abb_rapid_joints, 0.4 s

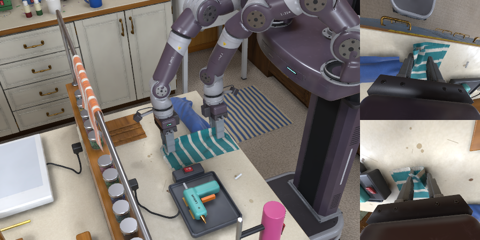R joints -13 81 -3 72 -157 -30 -8, 538 -34 828, 0 21 -98, 2 -98 -21, 36. L joints -42 44 59 53 -17 34 58, 354 -29 828, -1 22 -98, -2 98 22, 36. Torso joints 813. Base. Camera 823 925 1780, -25 -72 -64, -93 36 -4
T_ROB_R: MoveAbsJ [-12.9,80.6,-3.1,71.6,-156.6,-30.2,-8.4], vmax, fine, tool0;
T_ROB_R: g_MoveTo 35.7;
T_ROB_L: MoveAbsJ [-42.2,43.6,59.5,53.2,-16.6,33.8,57.9], vmax, fine, tool0;
T_ROB_L: g_MoveTo 35.9;
Set_torso [812.6];
Set_base [0.0,0.0,0.0];

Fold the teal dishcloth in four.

T_ROB_R: MoveAbsJ [-12.9,75.9,-3.0,75.1,-157.2,-31.2,-7.7], vmax, fine, tool0;
T_ROB_L: MoveAbsJ [-42.2,37.8,59.8,57.0,-15.9,35.4,57.1], vmax, fine, tool0;
